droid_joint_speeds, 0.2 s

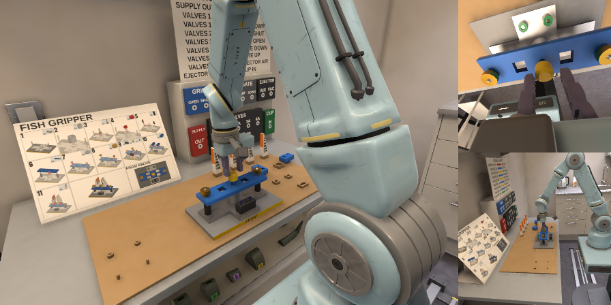R joints 1 21 -11 127 -4 37 -25, 441 -70 130, 1 -2 -100, -1 -100 2, 33. Torso joints 514. Base. Camera -29 252 410, 76 -53 -37, -59 -80 -6

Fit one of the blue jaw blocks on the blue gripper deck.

[0.14, -0.02, 0.02, -0.17, -0.07, 0.26, -0.23, 0.04, 0.000, 0.000, 0.000, 0.00]
